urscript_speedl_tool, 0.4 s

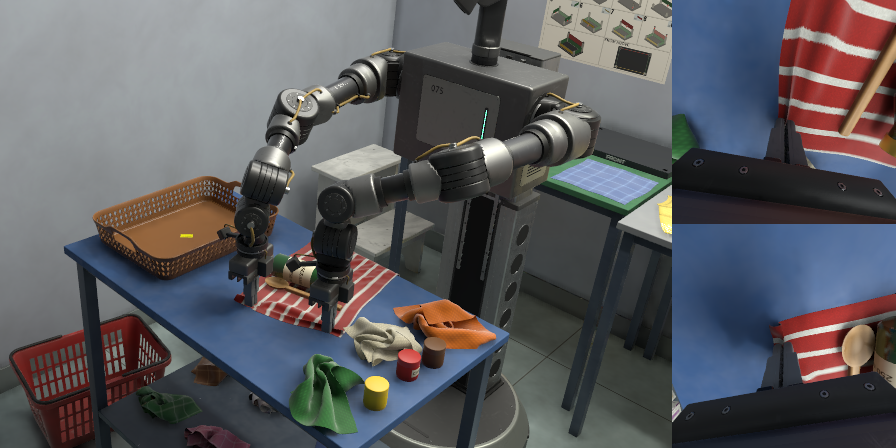R -124 934 1397, 0 100 0, 44 0 90, 2. L 46 934 1316, -1 100 0, 45 1 90, 2. Base. Camera 947, 3 47 88, 100 -7 0

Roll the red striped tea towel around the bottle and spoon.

speedl(in_tool([0.000, 0.009, -0.060, 0.00, 0.00, 0.00]), a=5) # right
rq_move(255) # right
speedl(in_tool([0.004, 0.005, -0.058, -0.02, -0.01, -0.02]), a=5) # left
rq_move(255) # left
set_base([0.000, 0.000, 0.000])
